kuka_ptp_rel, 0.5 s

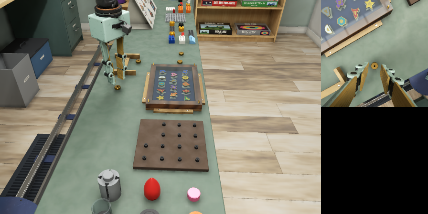R joints 9 33 122 0 25 -104, 652 -101 63, 1 0 -100, -100 -8 -1, 37. Torso joints 16. Base. Camera 124 -867 589, 57 57 -60, 70 -71 0

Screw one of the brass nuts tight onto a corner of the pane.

PTP_REL {A1 -0.01, A2 1.40, A3 0.48, A4 0.05, A5 -1.88, A6 -0.05}
